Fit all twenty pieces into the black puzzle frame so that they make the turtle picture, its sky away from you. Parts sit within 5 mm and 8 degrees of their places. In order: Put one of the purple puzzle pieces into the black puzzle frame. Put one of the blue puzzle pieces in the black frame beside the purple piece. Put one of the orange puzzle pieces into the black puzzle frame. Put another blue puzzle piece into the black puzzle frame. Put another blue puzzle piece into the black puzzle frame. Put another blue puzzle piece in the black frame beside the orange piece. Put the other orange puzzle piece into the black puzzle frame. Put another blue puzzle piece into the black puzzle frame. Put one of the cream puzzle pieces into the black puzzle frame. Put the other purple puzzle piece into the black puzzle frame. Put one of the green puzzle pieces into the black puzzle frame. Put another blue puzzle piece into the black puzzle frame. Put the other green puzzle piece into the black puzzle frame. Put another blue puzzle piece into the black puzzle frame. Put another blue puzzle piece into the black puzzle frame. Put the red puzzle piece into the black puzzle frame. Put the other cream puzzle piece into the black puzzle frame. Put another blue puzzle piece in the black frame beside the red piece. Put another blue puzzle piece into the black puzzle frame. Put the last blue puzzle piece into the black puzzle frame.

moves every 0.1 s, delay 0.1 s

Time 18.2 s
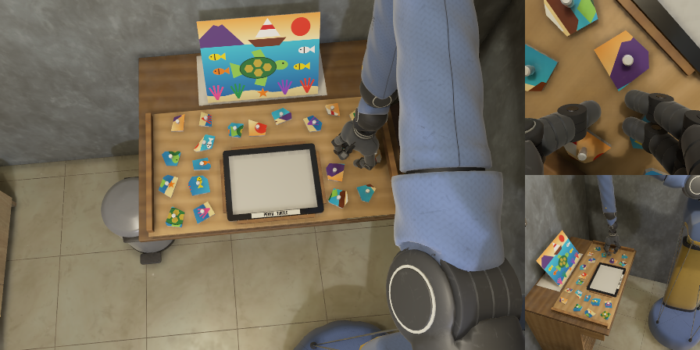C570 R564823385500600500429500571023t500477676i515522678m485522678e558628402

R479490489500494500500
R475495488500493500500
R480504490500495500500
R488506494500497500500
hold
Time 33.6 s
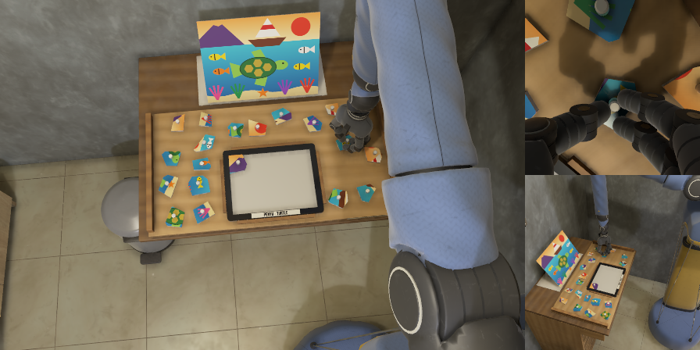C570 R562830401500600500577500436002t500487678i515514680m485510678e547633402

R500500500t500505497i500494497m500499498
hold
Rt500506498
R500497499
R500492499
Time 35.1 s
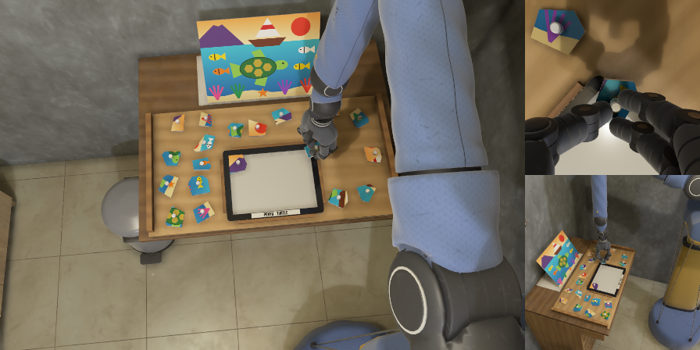C570 R531821390500600500569500428000t500489677i515514679m485508677e549626401

R445499479500506500500
R446498479500506500500
R445498479500505500500
R446499479500505500500
R447499480500506500500
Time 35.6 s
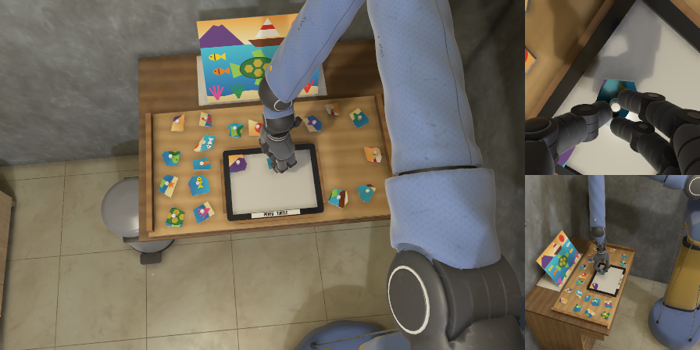C570 R502821379500600500562500422001t500488677i515514679m485509677e545637403

R454498483500505500500
R462499485500504500500
R473502488
R484506493501502500500
R493511496
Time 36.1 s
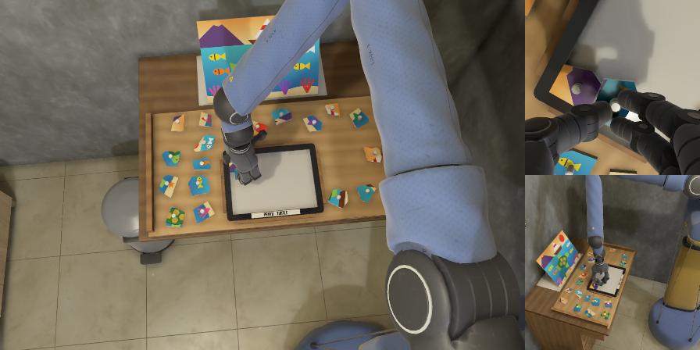C570 R481822372500600500556500417001t500488677i515514679m485509677e541649404

R499512498
R501508499
hold
hold
hold
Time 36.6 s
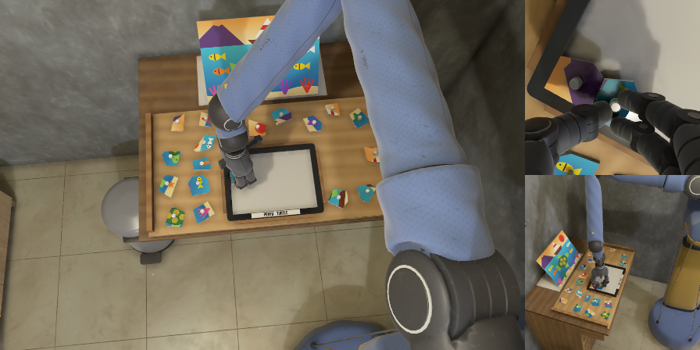C570 R480826372500600500555500417001t500488677i515514679m485509677e539653404

hold
hold
R502498499
hold
R502498499
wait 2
R501500499500501500500
R500501499500502500500
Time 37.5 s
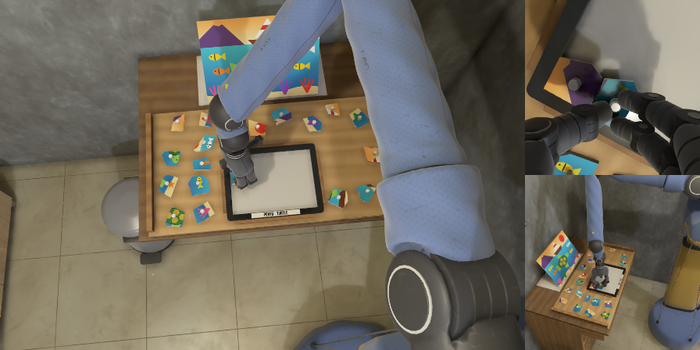C570 R481826372500600500555500417001t500488677i515514679m485509677e539653404

R500503499500502500500
R501503499
R501503499
R500502499
R499502500
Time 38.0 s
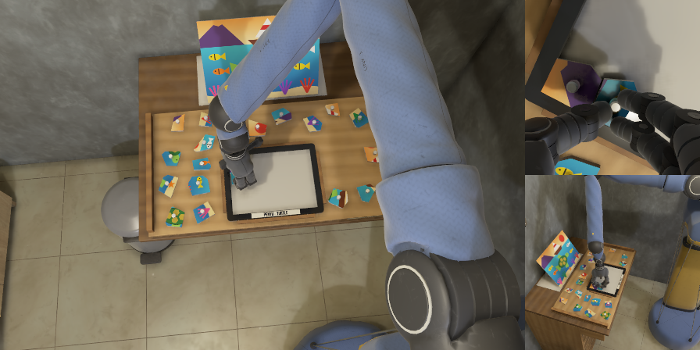C570 R480828372500600500553500416001t500488677i515514679m485509677e539654404

R499501501
hold
R500500500
R501500499
hold
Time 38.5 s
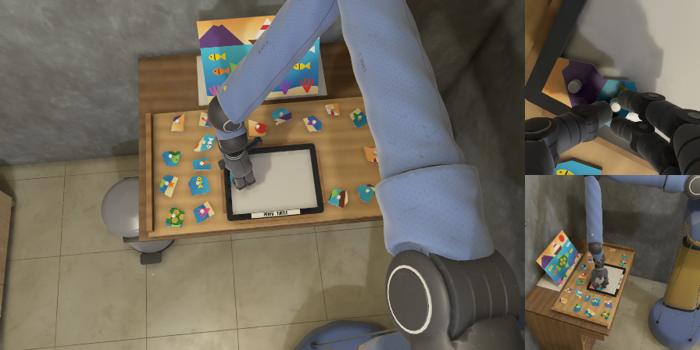C570 R480829372500600500554500416001t500488677i515514679m485509677e538655404

hold
hold
R501499499500499500500t500502499i500497499
R501499499500498500500t500499500i500499500
Rt500498500i500502500m500502500
Rt500497500i500503500m500503500
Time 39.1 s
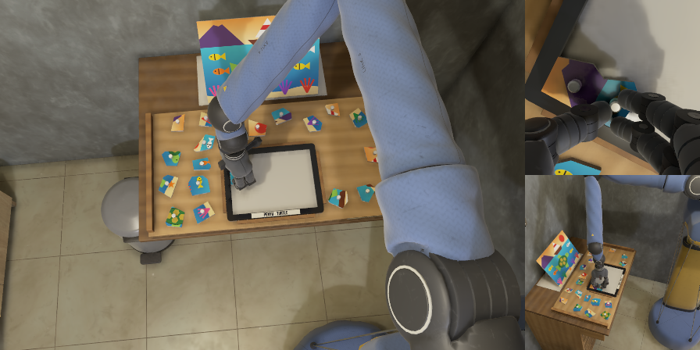C570 R480829372500600500555500416003t500487677i515515679m485509678e538655404

R501498499t500496500i500504500m500505500
R501495499t500491500i500508500m500509500
R501490499t500490500i500508500m500510501
R500485500t500493500i500503500
R494483505i500500499
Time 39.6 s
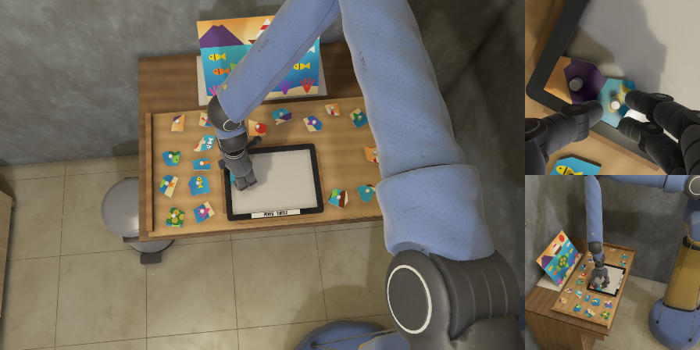C570 R480826372500600500555500417022t500477677i515523679m485520678e539653404

R486483512500501500500t500500499m500502500
R474487523500502500500t500501500
R464491533500503500500
R455495539500504500500
R453497542500504500500
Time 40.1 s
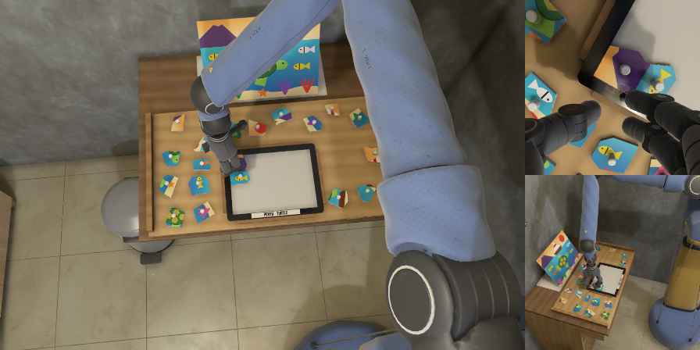C570 R465821386500600500552500414022t500477677i515522678m485521678e538655403

R453498542500504501500
R453498543501504501500
R453498542501504500500
R454498540501504500500
R459498536502503500500
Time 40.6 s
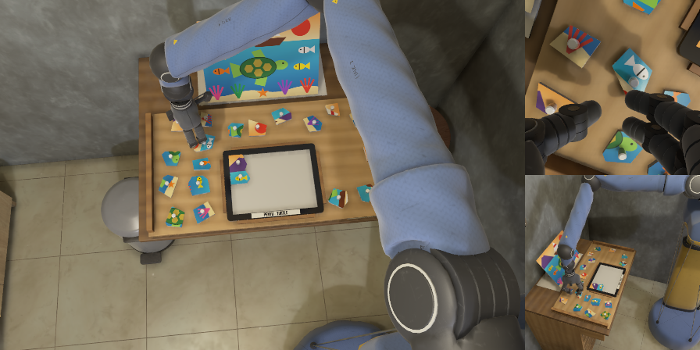C570 R440821408501600499545498411022t500477677i515522678m485521678e529671402

R466499530502503501500
R477504521
R487509512e483521492
R495507505e486514495
hold
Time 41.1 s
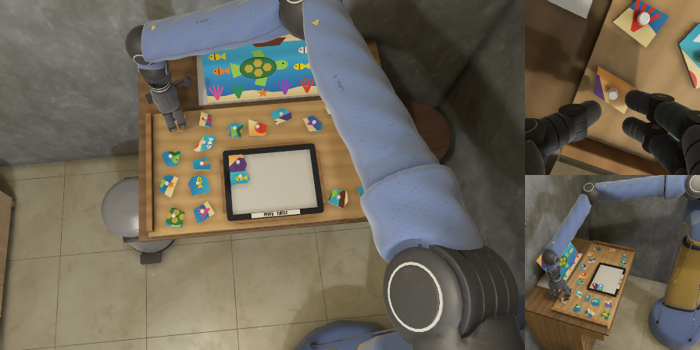C570 R429824418500600499543499410022t500477677i515522678m485521678e521681398

R501498500
hold
R502500499t500505500i500497500m500496500
R504504499500501500500t500506500i500496500m500495500
R505509499t500506500m500495500
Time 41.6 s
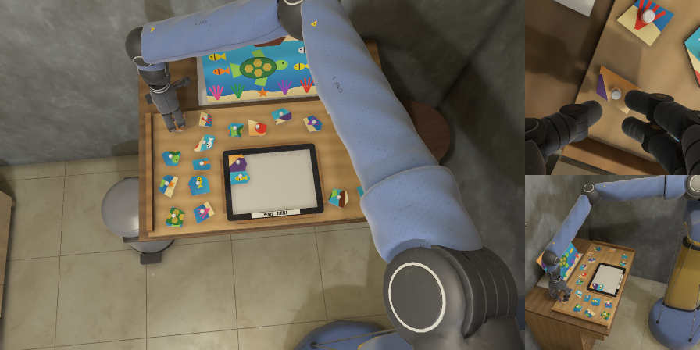C570 R429825418500600500543500410016t500481677i515520678m485519678e521681398

R504512499t500506500i500496501m500495500
R503511500t500506500i500496500m500495500
R502507499t500506500i500495500m500495500
Rt500506500i500494500m500495500
Rt500501500i500499500m500495500
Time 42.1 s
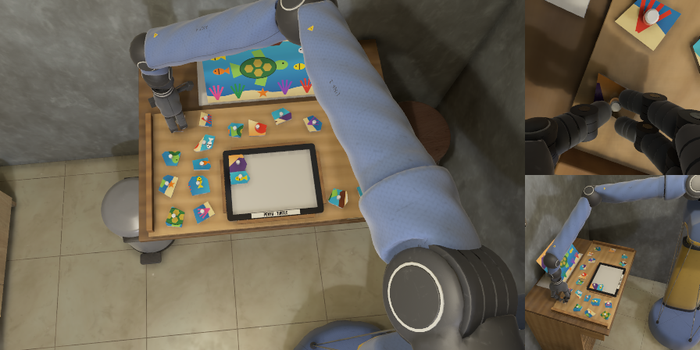C570 R430830419500600500542500409004t500488677i515515678m485513678e520684398

Rt500500499m500495500
Rt500505498i500496498m500499499
Rt500507497i500495498m500499498
Rm500500499
Rt500505498
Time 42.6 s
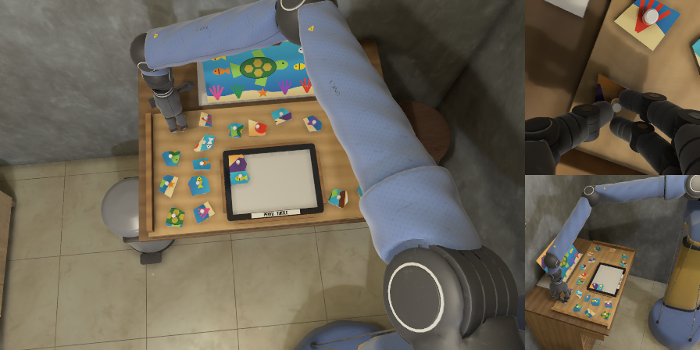C570 R430830418500600500542500409000t500490677i515516679m485508677e520684398

hold
hold
R501492499
R503485499500499500500
R509480495500494500500
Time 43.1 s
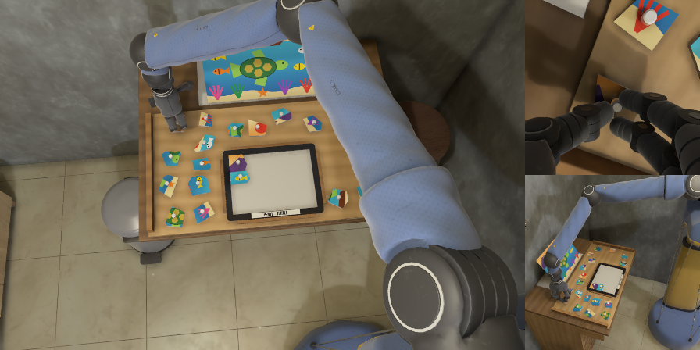C570 R430828418500600500543500410000t500490677i515516679m485508677e521682398

R519478490500487500500
R534482482500476500500
R548488475500466500500
R556494470500460500500
R560496469499457500500
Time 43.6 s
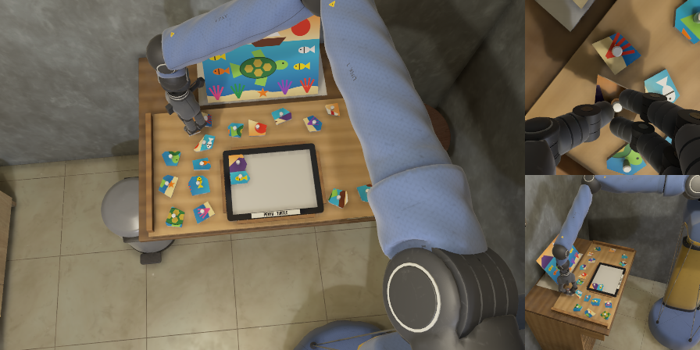C570 R448821409500600501579501438000t500490677i515516679m485508677e533664403

R560498468499456500500
R560499469499456500500
R559499468499457500500
R559499469499458500500
R552499473499463500500
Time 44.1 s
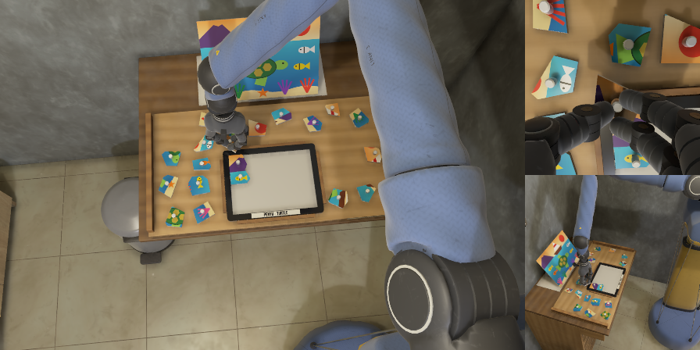C570 R478821393500600501599500511000t500490677i515516679m485508677e542645403

R544499477499468500500
R531502484499477500500
R520506490499486500500
R508510495500494500500
R503512497
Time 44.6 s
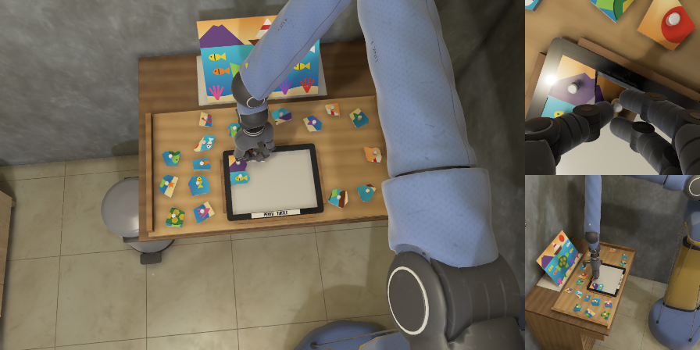C570 R492823386500600500589500546000t500490677i515516679m485508677e543641403

R502508499
Rt500503499i500494498
hold
hold
R499499498500499500500
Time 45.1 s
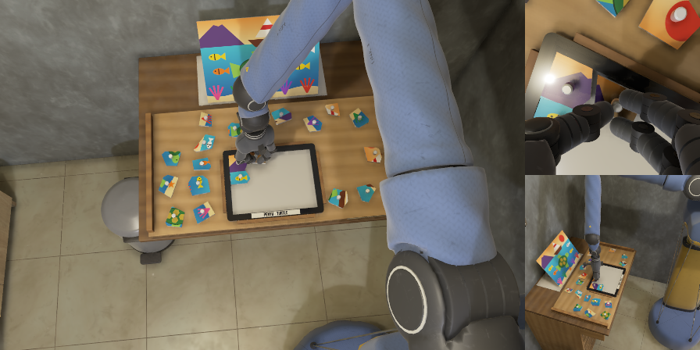C570 R493826386500600500589500546000t500490677i515516679m485508677e543642403

R498501498
R499503498
R500503499
R501503499
R500502500
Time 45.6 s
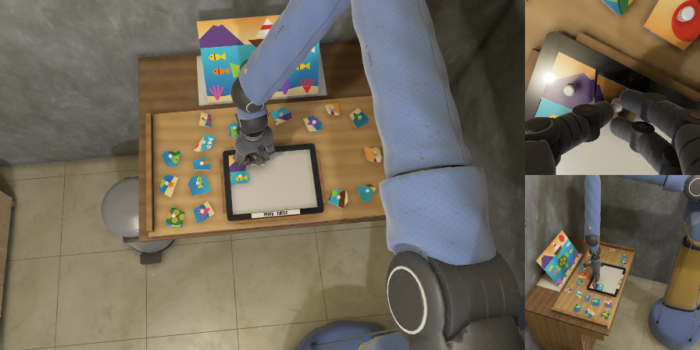C570 R492828385500600500588500547000t500490677i515516679m485508677e542645403

R499501500
R498500501
R499500501
R500500500
hold
